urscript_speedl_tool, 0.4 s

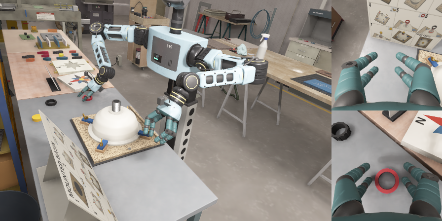R -400 685 1272, -61 78 13, 21 -1 98, 70, tips 18 -43 131, 19 43 131, -19 43 131, -19 -43 131. L 24 481 650, -42 79 -45, -73 0 69, 38, tips 18 27 131, 19 -27 131, -19 -27 131, -19 27 130. Base. Camera 712, 7 50 86, 99 -13 0

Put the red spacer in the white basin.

speedl(in_tool([-0.002, 0.002, 0.003, 0.02, 0.00, 0.01]), a=5) # right
rq_move(120) # right
set_thumb([0.000, 0.012, 0.000]) # right
set_index([0.000, -0.013, 0.001]) # right
set_middle([0.000, -0.014, 0.000]) # right
set_ring([0.000, 0.013, 0.000]) # right
speedl(in_tool([0.000, 0.000, 0.000, 0.00, 0.00, 0.00]), a=5) # left
rq_move(169) # left
set_thumb([0.000, 0.000, 0.000]) # left
set_index([0.000, 0.000, 0.000]) # left
set_middle([0.000, 0.000, 0.000]) # left
set_ring([0.000, 0.000, 0.000]) # left
set_base([0.000, 0.000, 0.000])
